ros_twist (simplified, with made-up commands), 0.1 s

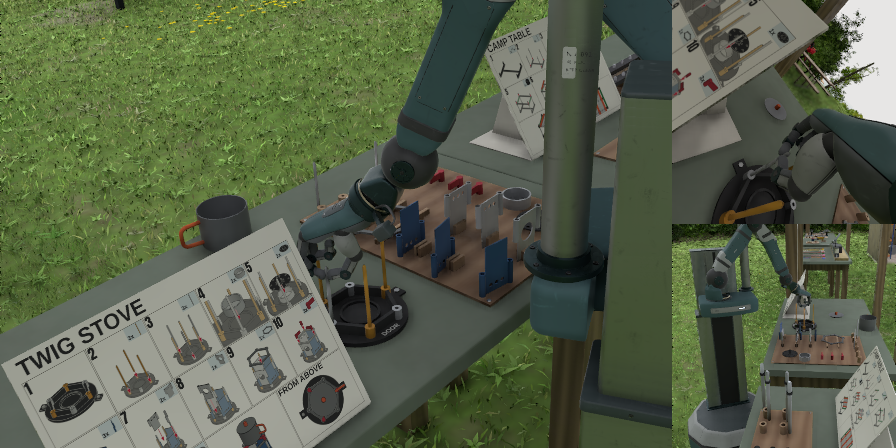R 11 521 97, -1 10 -99, -6 99 10, 0, tips 17 37 106, 20 53 108, 6 45 62. Base. Camera -865 66 737, 78 38 -49, 39 -92 -10

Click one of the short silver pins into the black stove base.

twist: {linear: {x: 0.000, y: 0.000, z: 0.000}, angular: {x: 0.00, y: 0.00, z: 0.00}}
gripper: {position: 0.000}
thumb: {thumb_x: 0.000, thumb_y: 0.000, thumb_z: 0.000}
index: {index_x: 0.000, index_y: 0.000, index_z: 0.000}
middle: {middle_x: 0.000, middle_y: 0.000, middle_z: 0.000}
cmd_vel: {linear: {x: 0.000, y: 0.000}, angular: {z: 0.00}}
